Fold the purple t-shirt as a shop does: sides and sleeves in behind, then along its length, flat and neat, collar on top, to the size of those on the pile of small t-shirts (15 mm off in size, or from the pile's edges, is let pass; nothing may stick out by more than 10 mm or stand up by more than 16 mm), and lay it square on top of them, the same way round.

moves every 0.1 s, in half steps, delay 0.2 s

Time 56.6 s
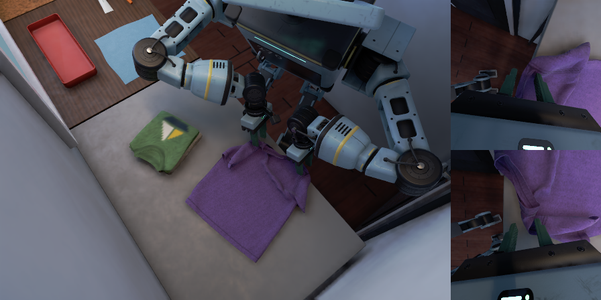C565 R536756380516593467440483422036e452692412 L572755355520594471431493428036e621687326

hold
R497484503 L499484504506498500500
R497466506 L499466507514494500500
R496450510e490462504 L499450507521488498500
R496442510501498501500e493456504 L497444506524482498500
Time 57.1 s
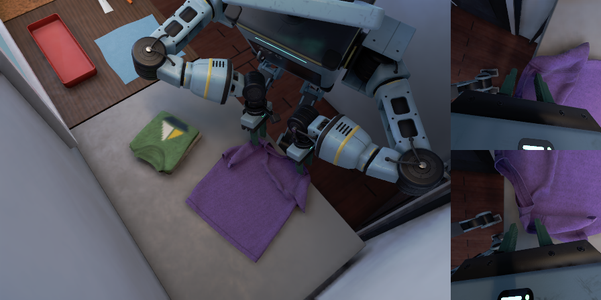C565 R536754381516593467440483422036e452691412 L572753356521594475431495427036e621686326

R494446509501486504500e493456507 L496448504516478501500
R494456506504472507500e492458509 L496456499503474506500
R494460503506468508500e496458507 L496460496497472506500
R494460503504468510500 L494462494496472504500
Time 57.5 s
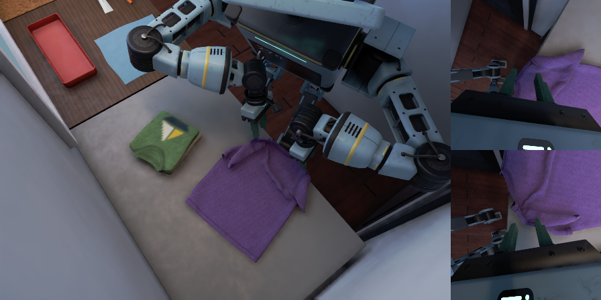C565 R535743383517594469446483418036e450682413 L571742357522597490442505418036e626680327

R493462502503466508500 L491464492496474504500
R492464500504466510500 L490464490494474506500
R490466499504468510500 L489464489494472506500
R490466499504468510500 L489466489496472504500
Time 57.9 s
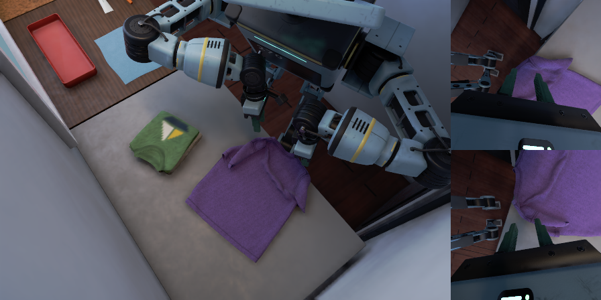C565 R534735383517595476466483408036e450674415 L570735356520597491458501409036e628676327

R487468496504466510500 L487470487496472504500e503476503
R486470495503466508500 L486470483496472507500
R486472495506468508500 L484472482496472507500
R484472490504468510500 L484474482496474504500
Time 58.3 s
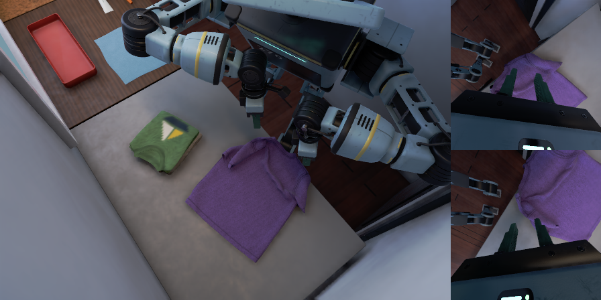C565 R531727382515598484495484401036e450670416 L567726353518598492481495402036e629672328

R483476489504466510500 L484476479496474504500
R483478489504466510500 L483478478496472504500
R481480488504468510500e507484498 L481480476494472506500
R480482486503468508500 L480484475494472506500
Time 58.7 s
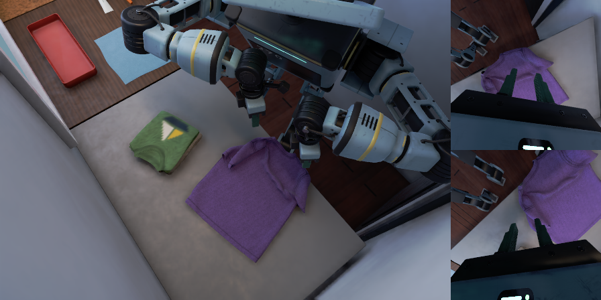C565 R528721381512599491521488403036e450667416 L564721349515599492502492400036e629669329

R479486485503468508500 L480486472494472506500
R477488483504468510500 L480488469496474504500
R476490479504466510500 L478490468496474504500
R476494479504468510500 L480494469494474506500
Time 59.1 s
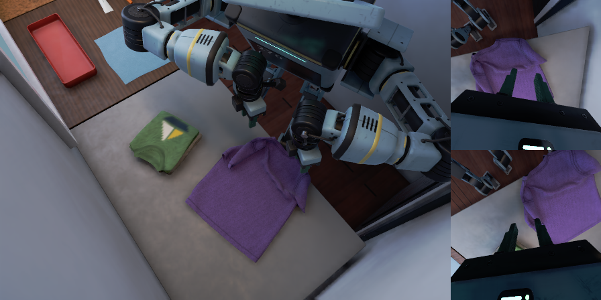C565 R523717377506600496544493411036e451665416 L560717343513599492523489403036e627667329

R480498483504474507500 L483498475497478506500
R486498486503482506500 L488500480499484504500
R493498493500490503500 L493500490
L497500497
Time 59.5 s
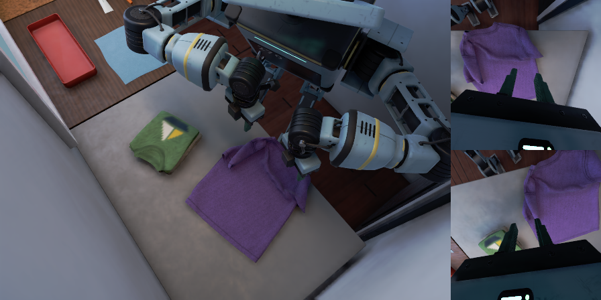C565 R518716373501600500563499422036e452665415 L556716337511599492540488409036e625667328

R500500500
hold
R497502497 L499502496499498501500
R487510485499500501500 L491510483500496503500e500500500
R474520469496498501500 L484520468500492506500e496506499
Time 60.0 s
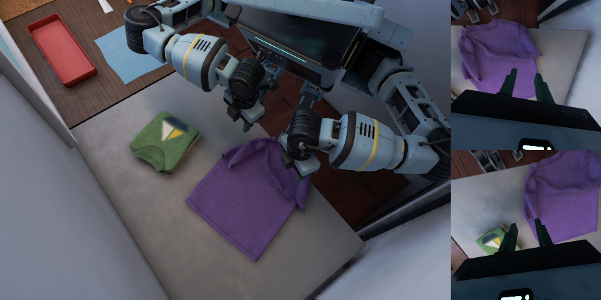C565 R518716373500600500565500424036e452665415 L555716336510599491542488410036e625667328

R458532451493494502500 L472532448499486510500e496516496
R445542439492494503500 L464544431500484514500
R442546433492494503500 L461548423500482514500
R442546430490492504500e492522500 L461546423499480516500
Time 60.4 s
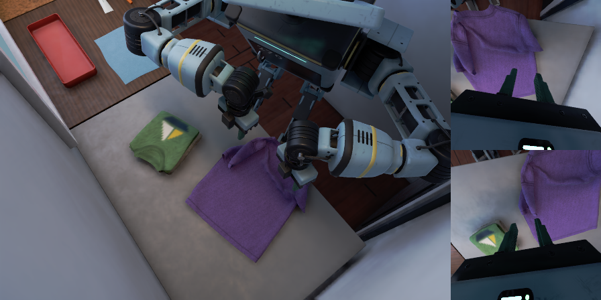C565 R512720366499600497567498425036e451668415 L551720329507599491548489413036e624669328

R441546432490492504500 L459546424499482516500
R441544432490494504500 L459546424499482516500
R441546432490494504500 L459546421499480516500e476524496
R442546430489492503500 L461548423500480517500e470524496
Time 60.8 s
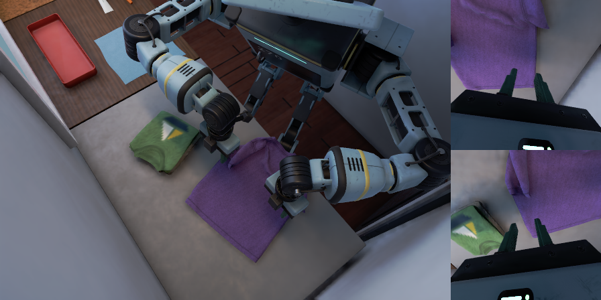C565 R500730352497599491571496429036e450674415 L543730313497600492561496421036e621676326

R442546430489492503500 L461546423497482517500e467530496
R444544434490492504500 L462546427499482516500e466532498
R454536447490494504500 L467536440499486513500e467528499
R468524461492496503500 L475524457499490510500e475518500
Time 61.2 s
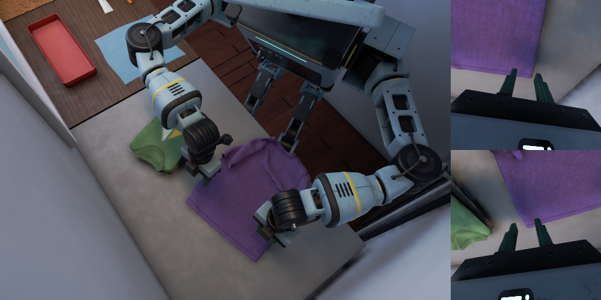C565 R487740337495598483574493434036e451681413 L534740296487599491572503430036e614682325

R484512479 L488512478499494507500
L496504493
hold
hold
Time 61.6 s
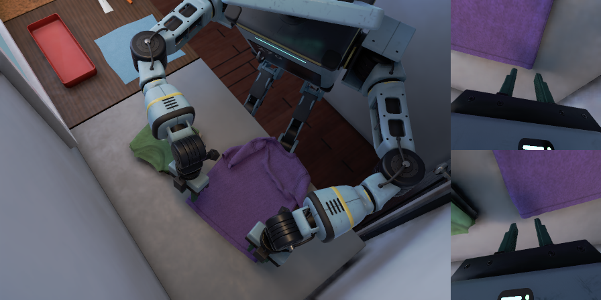C565 R479746328494597479577491437036e453685411 L529746286480598490576509436036e609686325

R500512500 L500512500
R500528500 L500526500
R501536499 L500532500
R503534500 L500530500
